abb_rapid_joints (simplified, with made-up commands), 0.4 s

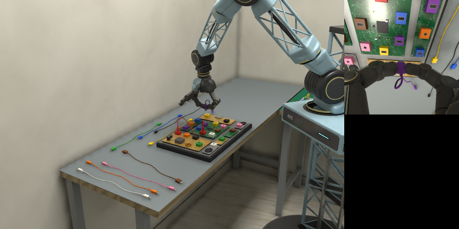R joints 9 38 -50 120 32 36 -28, 389 -458 126, -12 -13 -98, 64 -77 3, 10, tips 0 -19 157, 30 126 155, 0 15 160, -30 124 158. Torso joints 498. Base. Camera 1036 1105 739, -27 -89 -36, -95 30 -3
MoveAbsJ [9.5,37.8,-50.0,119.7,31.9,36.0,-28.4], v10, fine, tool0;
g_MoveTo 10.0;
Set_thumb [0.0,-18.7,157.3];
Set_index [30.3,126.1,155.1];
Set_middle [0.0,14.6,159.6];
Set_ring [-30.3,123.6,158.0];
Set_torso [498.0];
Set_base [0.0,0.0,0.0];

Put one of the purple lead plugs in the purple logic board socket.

MoveAbsJ [8.6,41.3,-48.1,120.5,34.4,33.1,-24.8], v100, fine, tool0;
g_MoveTo 0.0;
Set_thumb [0.0,3.2,143.2];
Set_index [30.3,126.1,155.0];
Set_middle [0.0,-19.2,133.8];
Set_ring [-30.3,126.1,155.4];
Set_base [-0.1,0.0,0.0];
